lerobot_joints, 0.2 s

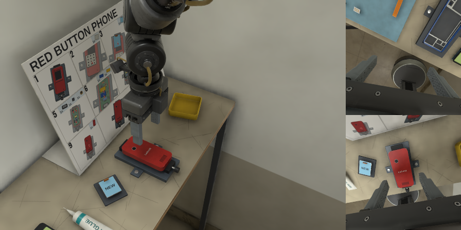R joints 90 -18 136 80 45 8 -142, 561 -287 112, 0 0 -100, -23 -97 0, 66. L joints 28 -6 9 81 -28 -110 22, 570 225 117, 0 0 -100, 0 -100 0, 110. Torso joints 943. Base. Camera 386 209 654, 17 -71 -69, -96 -26 4
{"right_j1.pos": 90.1, "right_j2.pos": -17.9, "right_j3.pos": 135.6, "right_j4.pos": 79.9, "right_j5.pos": 44.8, "right_j6.pos": 7.5, "right_j7.pos": -141.9, "right_grip.pos": 60, "left_j1.pos": 27.8, "left_j2.pos": -5.9, "left_j3.pos": 8.6, "left_j4.pos": 80.6, "left_j5.pos": -28.1, "left_j6.pos": -109.8, "left_j7.pos": 21.7, "left_grip.pos": 100, "t1.pos": 943.0, "forward.pos": 0.0, "left.pos": 0.0, "turn_left.pos": 0.0}

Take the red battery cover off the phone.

{"right_j1.pos": 85.2, "right_j2.pos": -16.9, "right_j3.pos": 136.0, "right_j4.pos": 74.7, "right_j5.pos": 42.7, "right_j6.pos": 6.7, "right_j7.pos": -139.2, "right_grip.pos": 60, "left_j1.pos": 27.8, "left_j2.pos": -5.8, "left_j3.pos": 8.6, "left_j4.pos": 80.5, "left_j5.pos": -28.1, "left_j6.pos": -109.6, "left_j7.pos": 21.8, "left_grip.pos": 100, "t1.pos": 943.9, "forward.pos": 0.2, "left.pos": 0.0, "turn_left.pos": 0.0}
